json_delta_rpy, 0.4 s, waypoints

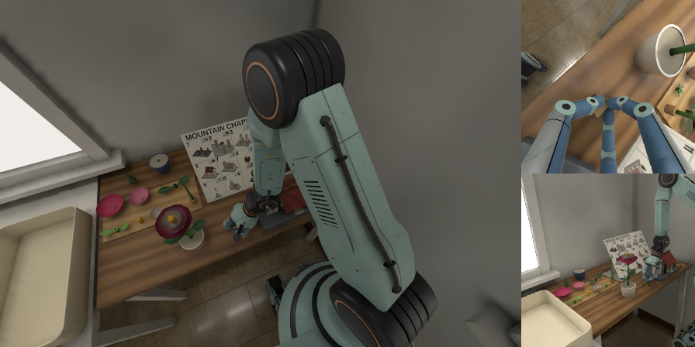R 283 218 48, 4 49 -87, 91 35 24, 7, tips 0 -14 146, 6 4 145, -11 7 146. Base. Camera 38 189 763, 52 -17 -84, -31 -95 0

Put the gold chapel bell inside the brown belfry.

{"arm": {"position": {"x": 0.2, "y": 0.0, "z": 25.8}, "grip": 0.00, "thumb": {"thumb_x": 0.0, "thumb_y": 5.6, "thumb_z": -2.2}, "index": {"index_x": -5.0, "index_y": -3.0, "index_z": -3.0}, "middle": {"middle_x": 7.0, "middle_y": -5.0, "middle_z": -4.0}}, "base": {"forward": -0.1, "left": 0.2, "turn_left": 0.0}}
